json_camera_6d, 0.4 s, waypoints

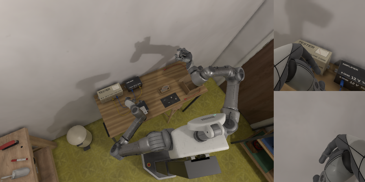R 266 -260 1008, -90 -44 4, 41 -79 45, 17, tips 16 27 123, 18 74 124, 6 47 80, -11 43 71. L -50 73 1429, 22 -25 94, 94 33 -13, 7, tips 17 -33 122, 18 -68 124, 7 -46 80, -11 -43 71. Base. Camera 1521, 4 -43 -90
{"right": {"position": [0.266, -0.260, 1.008], "rotation": [0.165, -0.423, -0.891, 0.410, -0.792, 0.452], "gripper": 0.017, "thumb": [0.016, 0.027, 0.123], "index": [0.018, 0.074, 0.124], "middle": [0.006, 0.047, 0.080], "ring": [-0.011, 0.043, 0.071]}, "left": {"position": [-0.050, 0.073, 1.429], "rotation": [0.278, -0.910, -0.307, 0.935, 0.330, -0.128], "gripper": 0.007, "thumb": [0.017, -0.033, 0.122], "index": [0.018, -0.068, 0.124], "middle": [0.007, -0.046, 0.080], "ring": [-0.011, -0.043, 0.071]}, "base": [0.000, 0.000, 0.000]}

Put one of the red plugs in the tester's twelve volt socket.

{"right": {"position": [0.245, -0.198, 1.071], "rotation": [0.231, -0.752, -0.618, 0.140, -0.602, 0.786], "gripper": 0.017, "thumb": [0.015, 0.027, 0.122], "index": [0.017, 0.074, 0.124], "middle": [0.006, 0.047, 0.081], "ring": [-0.011, 0.043, 0.072]}, "left": {"position": [-0.049, 0.073, 1.429], "rotation": [0.278, -0.910, -0.307, 0.935, 0.330, -0.128], "gripper": 0.007, "thumb": [0.017, -0.033, 0.122], "index": [0.018, -0.067, 0.124], "middle": [0.007, -0.047, 0.080], "ring": [-0.011, -0.043, 0.071]}, "base": [0.000, 0.000, 0.000]}
